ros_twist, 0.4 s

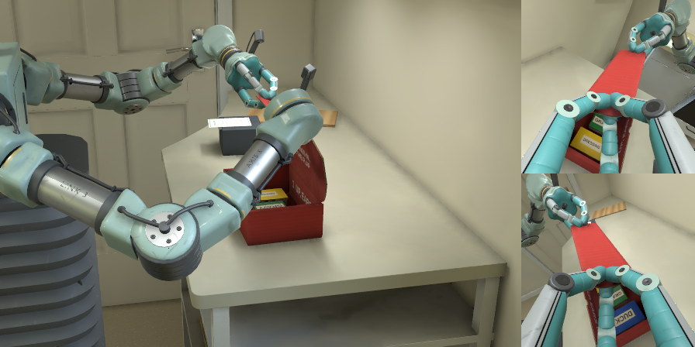R 599 -98 243, 25 91 -32, 57 -41 -71, 0, tips 0 -9 146, 5 1 145, -10 3 147. L 600 90 243, 25 -91 -32, -57 -41 71, 0, tips 0 9 146, 5 -1 145, -10 -3 147. Base. Camera 233 -1327 641, 22 90 -37, 97 -24 0

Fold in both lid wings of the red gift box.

right_twist: {linear: {x: 0.010, y: 0.001, z: -0.048}, angular: {x: -0.27, y: -1.13, z: 0.09}}
right_gripper: {position: 0.005}
right_thumb: {thumb_x: 0.000, thumb_y: 0.000, thumb_z: 0.000}
right_index: {index_x: 0.000, index_y: 0.000, index_z: 0.000}
right_middle: {middle_x: 0.000, middle_y: 0.000, middle_z: 0.000}
left_twist: {linear: {x: 0.010, y: -0.002, z: -0.050}, angular: {x: 0.29, y: -1.13, z: -0.09}}
left_gripper: {position: 0.005}
left_thumb: {thumb_x: 0.000, thumb_y: 0.000, thumb_z: 0.000}
left_index: {index_x: 0.000, index_y: 0.000, index_z: 0.000}
left_middle: {middle_x: 0.000, middle_y: 0.000, middle_z: 0.000}
cmd_vel: {linear: {x: 0.000, y: 0.000}, angular: {z: 0.000}}
